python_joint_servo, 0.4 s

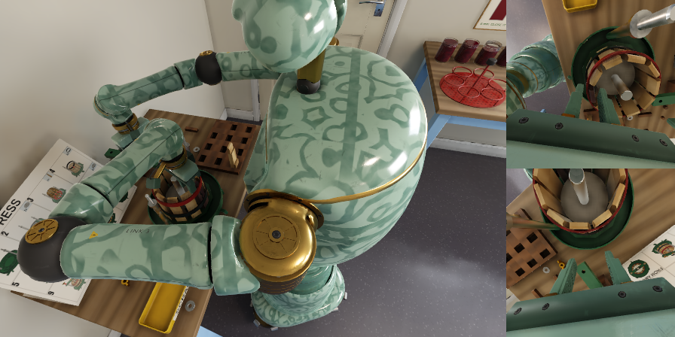R joints 82 9 -78 59 125 -116 110, 529 -48 996, -19 9 -98, 38 92 1, 50. L joints 97 20 -102 116 116 -94 12, 352 34 1010, 0 -1 -100, 93 -38 0, 26. Torso joints 386. Base. Camera 25 366 1628, 21 -56 -80, -96 -27 -6
right.servo_j([1.428, 0.159, -1.369, 1.031, 2.175, -2.033, 1.927])
right.gripper.move(0.050)
left.servo_j([1.699, 0.342, -1.773, 2.022, 2.020, -1.647, 0.215])
left.gripper.move(0.026)
torso.move(0.386)
base.move(0.000, 0.000, 0.000)

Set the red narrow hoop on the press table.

right.servo_j([1.439, 0.156, -1.372, 1.021, 2.344, -2.084, 2.033])
